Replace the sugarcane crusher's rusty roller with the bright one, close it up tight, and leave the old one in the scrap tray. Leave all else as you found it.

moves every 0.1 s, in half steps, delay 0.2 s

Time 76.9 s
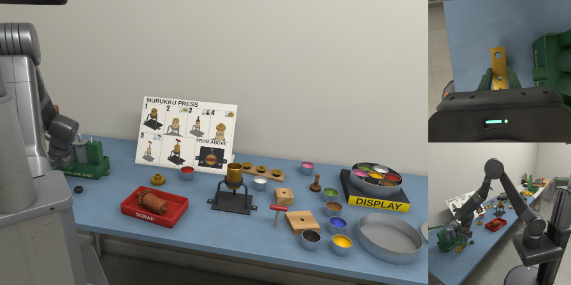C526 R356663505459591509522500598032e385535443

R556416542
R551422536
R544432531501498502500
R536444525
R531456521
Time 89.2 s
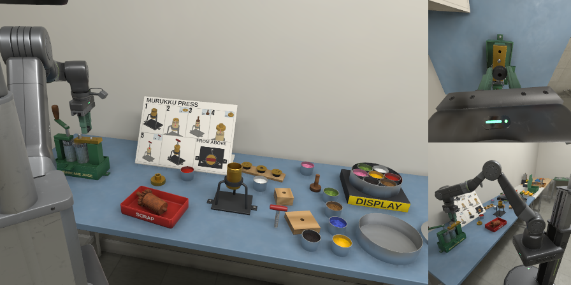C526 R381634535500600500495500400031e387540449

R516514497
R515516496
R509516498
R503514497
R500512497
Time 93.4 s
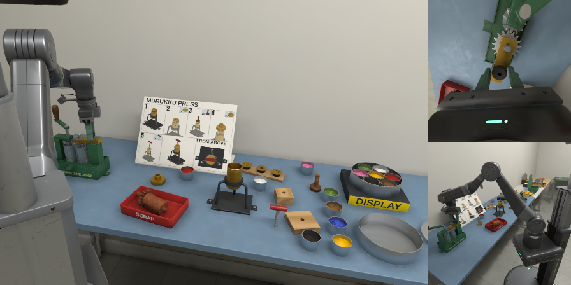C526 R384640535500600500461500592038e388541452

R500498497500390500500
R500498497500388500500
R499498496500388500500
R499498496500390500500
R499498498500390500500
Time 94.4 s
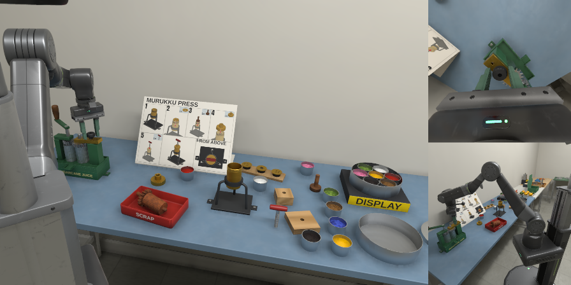C526 R384640535500600500438500421038e388541451

R500498497500390500500
R499498498502390499500
R499498498502390499500
R500496497500388500500
R500498497500388500500
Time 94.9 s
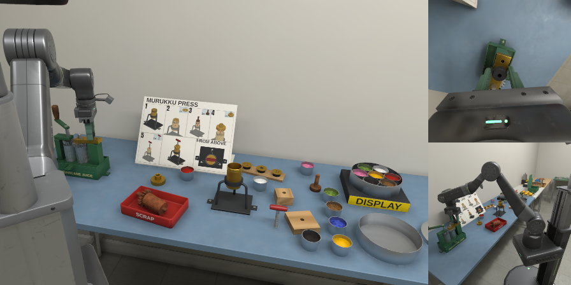C526 R384640535501600500537500407038e388541451

R500498497500390500500
R500498497500390500500
R499498498500398500479
R499498498500436500500
R497498497500486500500
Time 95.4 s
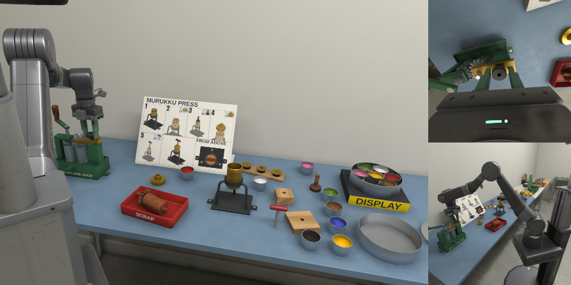C526 R384640535500600500599500484038e388541451

R499498496500544500500
R500498497500588500500
R500498497500608500500
R500498497500612500500
R500498497500612500500
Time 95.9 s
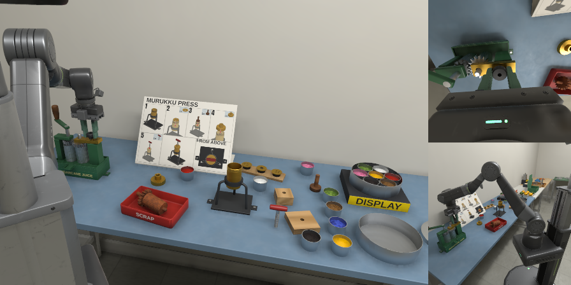C526 R384640535500600500591500460031e388541451

R500498497500612500500
R500498497500612500500
R499498498500612500500
R499498498502610499500
R499498498502610499500
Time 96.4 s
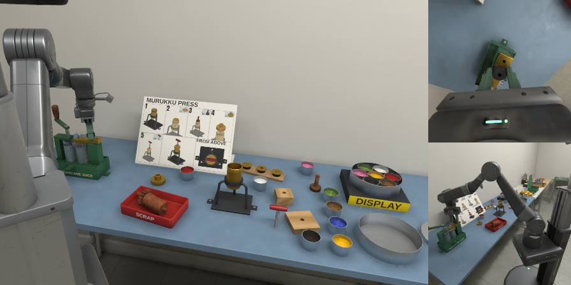C526 R384640535500600500521500402031e388541451

R499498498500612500500
R499498498500612500500
R500498497502612499500
R500498497502612499500
R500498497500610500500
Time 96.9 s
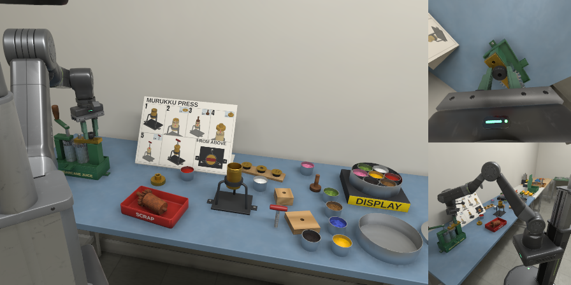C526 R384640535500600500419500441031e388541451

R500498497500610500500
R500498497502612499500
R500498497500612500500
R500498497500612500500
R500498497500612500500
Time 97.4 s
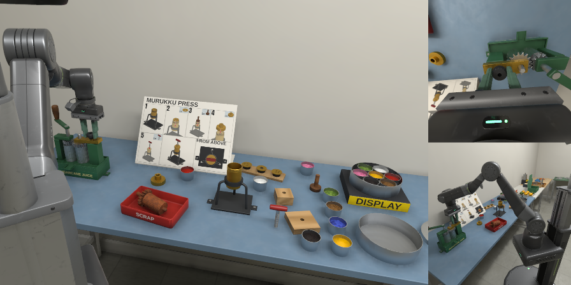C526 R384640535500600500408500540031e388541451

R500498497500612500500
R500498497500610500500
R500498497500610500500
R500498497500612500500
R500498497500612500500
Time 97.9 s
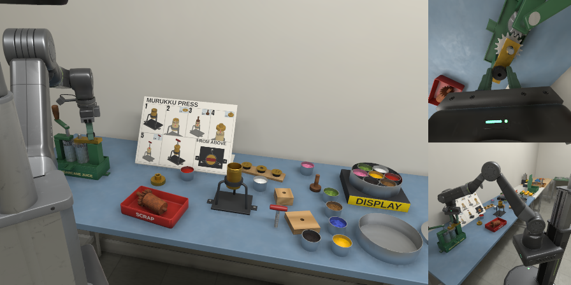C526 R384640535500600500489500599031e388541451

R500498497500612500500
R500498497500612500500
R500498497500604500500
R500498497500564500500
R500498497500524500500
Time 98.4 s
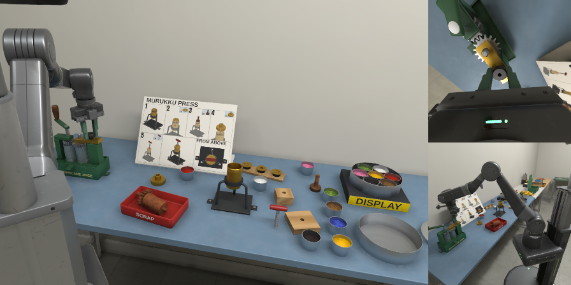C526 R384640535500600500574500567031e388541451

hold
hold
R500498497500496500510
R500498497500488500508
R500498497500450500500
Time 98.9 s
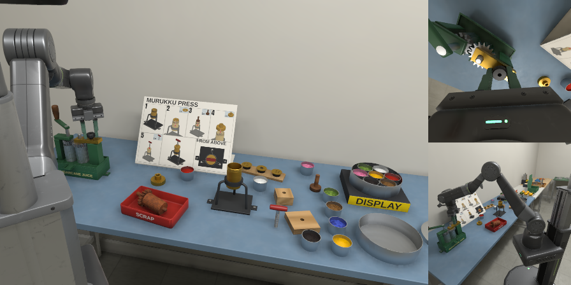C526 R384640535500600500590500543031e388541451

R500498497500410500500
R500498497500392500500
R499498498500390500500
R499498498500390500500
R500498497500388500500
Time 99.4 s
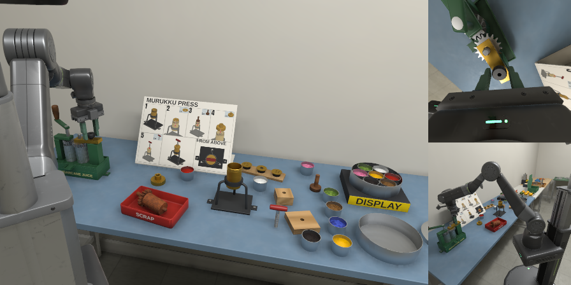C526 R384640535500600500543500590039e388541451

R500498497500388500500
R500498497500388500500
R499498498500388500500
R499498498500390500500
R500498497500390500500
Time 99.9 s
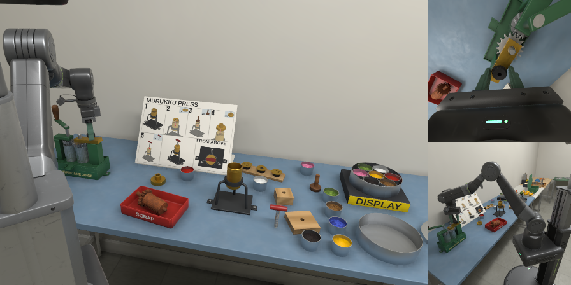C526 R384640535500600500444500583039e388541451

R500498497500388500500
R500498497500388500500
R500498497500388500500
R499498496500388500500
R500498497500390500500
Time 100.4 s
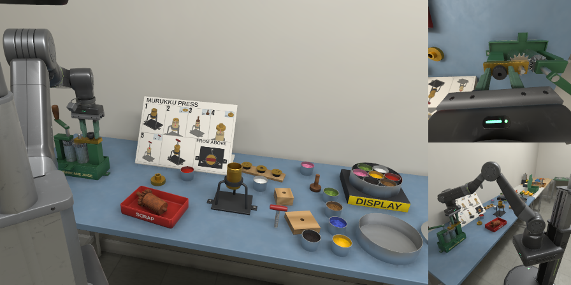C526 R384640535500600500400500493039e388541452

R499498498502390499500
R499500498502388499500
R499498496500388500500
R500498497500390500500
R500498497500390500500
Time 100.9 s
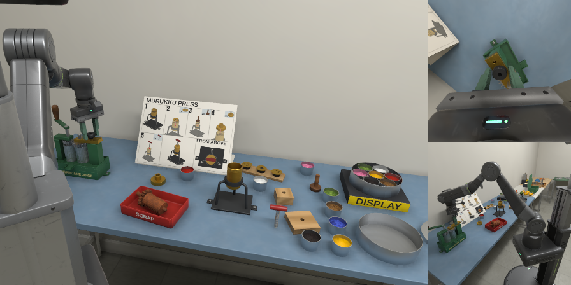C526 R384640535500600500456500410039e388541451

R500498497500388500500
R499498498500388500500
R499498498500388500500
R500498497500388500500
R500498497500390500500
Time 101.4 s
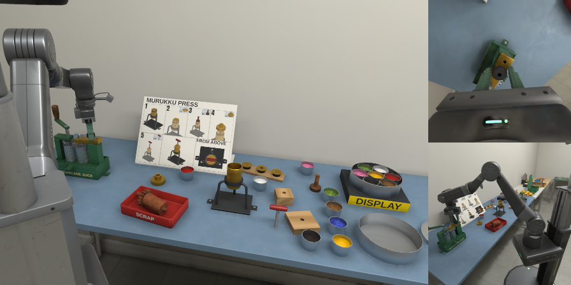C526 R384640535500600500556500417039e388541452

R500498497500390500500
R499498498500396500479
R500498497501436502500
R500498497501486502500
R500498497500544500500
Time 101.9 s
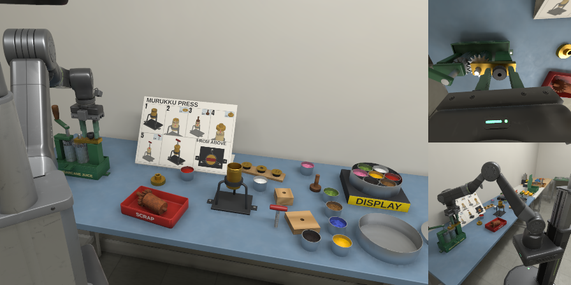C526 R384640535500600500600500500039e388541451

R500498497500588500500
R500498497500608500500
R500498497500612500500
R500498497500612500500
R500498497500612500500
